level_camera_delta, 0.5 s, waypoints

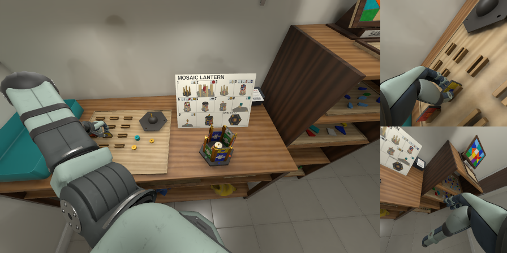R 403 262 82, 1 100 0, 55 -1 84, 81, tips 13 -10 103, 18 89 104, 3 90 105, -11 90 102. L -462 642 439, 0 100 0, 2 0 -100, 11, tips 12 -27 104, 20 -50 106, 5 -51 105, -8 -34 55. Base. Head 33 53. Camera 684, 0 80 60, 100 0 0

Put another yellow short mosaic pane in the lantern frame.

R500500500 L500500501500500500489t500494500i499508499m500506499r500500499 B500500500
